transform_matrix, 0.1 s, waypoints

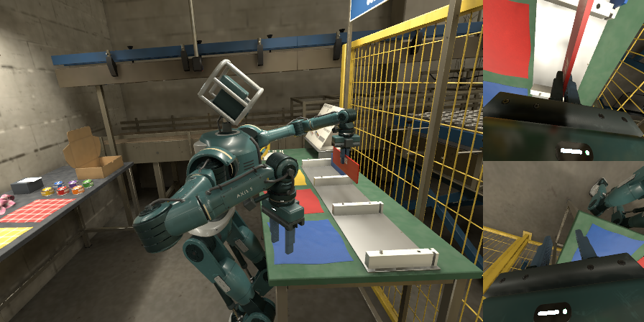R 299 -373 156, -1 0 -100, -75 66 1, 46. L 495 262 178, 0 0 -100, 96 28 0, 4. Base. Camera 388 -918 559, -30 90 -30, 95 30 -7
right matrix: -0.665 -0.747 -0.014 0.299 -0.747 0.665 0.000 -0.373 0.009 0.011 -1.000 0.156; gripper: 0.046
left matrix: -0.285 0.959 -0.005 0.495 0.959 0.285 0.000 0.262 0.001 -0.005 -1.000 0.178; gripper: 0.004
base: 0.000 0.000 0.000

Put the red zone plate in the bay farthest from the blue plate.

left matrix: -0.281 0.960 -0.006 0.494 0.960 0.281 0.001 0.263 0.002 -0.006 -1.000 0.177; gripper: 0.001
base: 0.001 -0.003 0.000
